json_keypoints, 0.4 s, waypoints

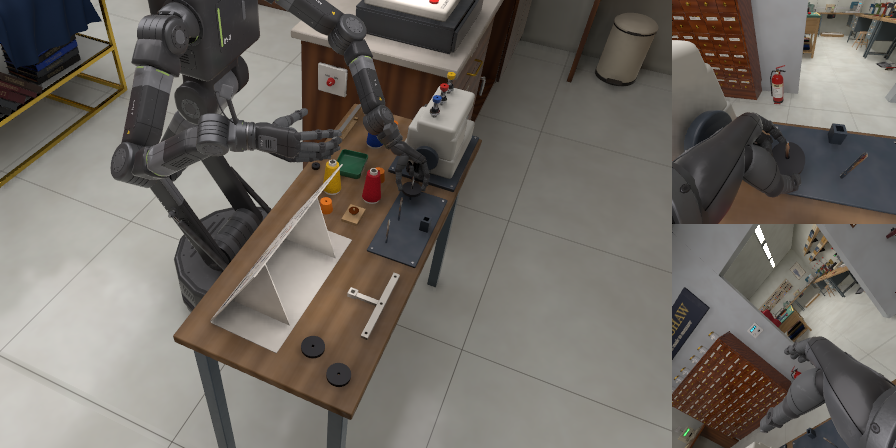R 503 -353 486, 46 88 -7, 89 -46 6, 96, tips 15 -12 123, 21 106 124, 4 106 125, -13 107 122, -28 104 102. L 632 25 57, 26 -53 -81, -90 -44 0, 35, tips 15 -12 124, 15 -79 125, 6 -45 63, -11 -43 56, -22 -42 51. Base. Camera 954 -1288 1240, -28 64 -71, 91 42 3
{"right": {"points": [447.1, -459.0, 494.9, 451.3, -326.4, 482.6, 554.1, -379.7, 489.9], "thumb": [14.9, -12.0, 123.1], "index": [21.1, 105.6, 124.2], "middle": [3.9, 106.3, 125.3], "ring": [-12.5, 106.7, 121.6], "little": [-28.1, 104.4, 102.2]}, "left": {"points": [600.4, 88.8, 154.3, 607.2, 13.2, 57.3, 656.7, 37.7, 57.4], "thumb": [15.3, -11.9, 124.2], "index": [15.0, -79.1, 125.3], "middle": [6.0, -45.0, 63.0], "ring": [-10.5, -43.1, 55.7], "little": [-22.0, -41.6, 51.0]}, "base": [0.0, 0.0, 0.000]}

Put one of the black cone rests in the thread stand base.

{"right": {"points": [447.2, -458.8, 495.0, 451.4, -326.2, 482.7, 554.1, -379.5, 490.2]}, "left": {"points": [599.6, 88.7, 119.8, 613.4, 16.6, 22.9, 649.1, 34.3, 23.0], "thumb": [17.3, -26.9, 123.2], "index": [16.3, -64.2, 123.4], "middle": [6.0, -44.7, 63.2], "ring": [-10.2, -42.6, 55.9], "little": [-21.5, -41.6, 50.9]}}
